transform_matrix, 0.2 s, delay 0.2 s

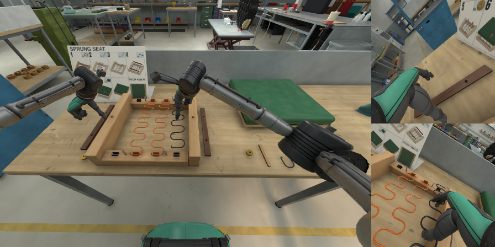R 560 34 113, -8 19 -98, 100 1 -8, 75, tips 16 4 125, 23 99 126, 6 89 125, -11 43 56, -22 42 51. L 570 434 66, -1 0 -100, -1 -100 0, 96, tips 15 9 124, 23 -103 125, 6 -103 126, -10 -40 66, -22 -39 59. Base. Head 0 38. Camera 154 0 465, 68 0 -73, 0 -100 0
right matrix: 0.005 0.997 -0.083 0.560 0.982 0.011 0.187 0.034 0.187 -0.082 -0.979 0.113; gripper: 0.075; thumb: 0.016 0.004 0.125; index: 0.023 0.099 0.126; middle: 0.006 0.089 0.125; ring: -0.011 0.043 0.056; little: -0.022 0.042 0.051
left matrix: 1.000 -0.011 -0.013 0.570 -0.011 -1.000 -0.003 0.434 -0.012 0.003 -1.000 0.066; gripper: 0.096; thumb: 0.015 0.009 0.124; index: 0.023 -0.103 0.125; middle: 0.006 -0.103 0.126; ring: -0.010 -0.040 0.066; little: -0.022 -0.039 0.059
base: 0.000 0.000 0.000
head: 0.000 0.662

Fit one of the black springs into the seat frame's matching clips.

right matrix: 0.017 0.998 -0.054 0.558 0.980 -0.006 0.197 0.035 0.196 -0.056 -0.979 0.095; gripper: 0.060; thumb: 0.017 0.024 0.125; index: 0.022 0.088 0.128; middle: 0.006 0.083 0.125; little: -0.021 0.041 0.052
left matrix: 1.000 -0.012 -0.013 0.570 -0.012 -1.000 -0.003 0.434 -0.013 0.003 -1.000 0.066; thumb: 0.015 0.010 0.123; index: 0.023 -0.103 0.126; ring: -0.010 -0.041 0.065; little: -0.021 -0.039 0.059
